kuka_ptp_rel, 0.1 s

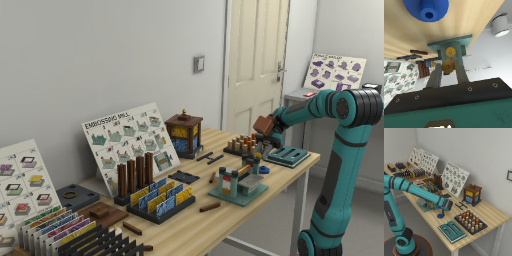R joints 52 -15 130 44 105 -135, 355 -130 98, 20 83 -52, -98 21 -4, 31. Base. Camera -57 1508 756, 38 -87 -31, -91 -41 2

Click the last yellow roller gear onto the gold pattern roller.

PTP_REL {A1 -0.16, A2 -0.06, A3 0.31, A4 0.05, A5 -0.28, A6 -0.08}
GRIP(0.4)
